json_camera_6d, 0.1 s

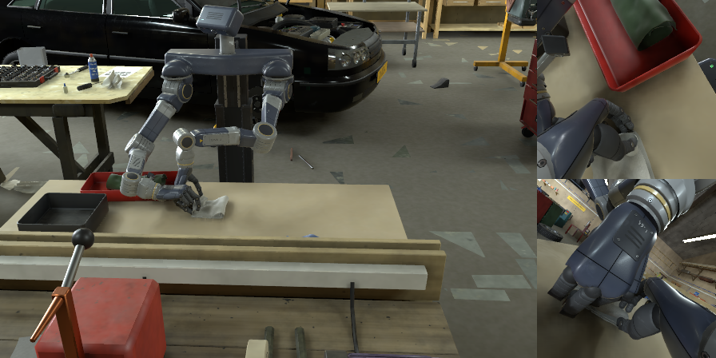R -267 106 1885, 59 74 31, 80 -52 -29, 14, tips 15 32 125, 24 61 125, 6 61 125, -10 40 66, -21 39 59. L -270 62 1980, 58 68 45, 79 -60 -11, 14, tips 15 -32 125, 24 -61 125, 6 -62 125, -10 -40 66, -21 -39 60. Base. Camera 1744, -1 -90 -43
{"right": {"position": [-0.267, 0.106, 1.885], "rotation": [0.057, -0.425, 0.903, 0.803, -0.518, -0.295], "gripper": 0.014, "thumb": [0.015, 0.032, 0.125], "index": [0.024, 0.061, 0.125], "middle": [0.006, 0.061, 0.125], "ring": [-0.010, 0.040, 0.066], "little": [-0.021, 0.039, 0.059]}, "left": {"position": [-0.270, 0.062, 1.980], "rotation": [-0.192, -0.420, 0.887, 0.790, -0.603, -0.114], "gripper": 0.014, "thumb": [0.015, -0.032, 0.125], "index": [0.024, -0.061, 0.125], "middle": [0.006, -0.062, 0.125], "ring": [-0.010, -0.040, 0.066], "little": [-0.021, -0.039, 0.060]}, "base": [0.000, 0.000, 0.000]}

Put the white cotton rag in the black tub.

{"right": {"position": [-0.277, 0.104, 1.883], "rotation": [0.057, -0.425, 0.903, 0.803, -0.518, -0.295], "gripper": 0.014, "thumb": [0.015, 0.032, 0.125], "index": [0.024, 0.062, 0.125], "middle": [0.007, 0.062, 0.125], "ring": [-0.010, 0.040, 0.066], "little": [-0.021, 0.039, 0.059]}, "left": {"position": [-0.279, 0.059, 1.979], "rotation": [-0.192, -0.420, 0.887, 0.790, -0.603, -0.114], "gripper": 0.014, "thumb": [0.015, -0.032, 0.125], "index": [0.024, -0.061, 0.125], "middle": [0.006, -0.062, 0.125], "ring": [-0.010, -0.040, 0.067], "little": [-0.021, -0.039, 0.059]}, "base": [0.000, 0.000, 0.000]}
